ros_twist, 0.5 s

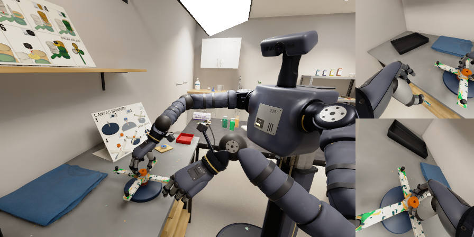R 651 -79 91, -1 -1 -100, 97 26 -1, 25, tips 16 28 124, 23 67 125, 5 68 125, -10 41 58, -21 41 52. L 569 140 156, 17 -47 -86, -94 -35 0, 39, tips 15 -10 124, 15 -83 126, 6 -44 74, -10 -40 66, -22 -39 60. Camera 694 555 512, -28 -92 -28, -96 28 2

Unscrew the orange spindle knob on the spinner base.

right_twist: {linear: {x: 0.000, y: -0.002, z: -0.001}, angular: {x: 0.00, y: 0.01, z: 1.37}}
right_gripper: {position: 0.010}
right_thumb: {thumb_x: -0.001, thumb_y: -0.010, thumb_z: 0.006}
right_index: {index_x: 0.002, index_y: 0.006, index_z: 0.002}
right_middle: {middle_x: 0.002, middle_y: 0.004, middle_z: 0.000}
right_ring: {ring_x: -0.002, ring_y: 0.002, ring_z: -0.002}
right_little: {little_x: -0.001, little_y: 0.002, little_z: -0.002}
left_twist: {linear: {x: 0.000, y: 0.000, z: 0.000}, angular: {x: 0.00, y: 0.00, z: 0.00}}
left_gripper: {position: 0.038}
left_thumb: {thumb_x: 0.000, thumb_y: 0.000, thumb_z: 0.000}
left_index: {index_x: 0.000, index_y: 0.000, index_z: 0.000}
left_middle: {middle_x: 0.000, middle_y: 0.000, middle_z: 0.000}
left_ring: {ring_x: 0.000, ring_y: 0.000, ring_z: 0.000}
left_little: {little_x: 0.000, little_y: 0.000, little_z: 0.000}
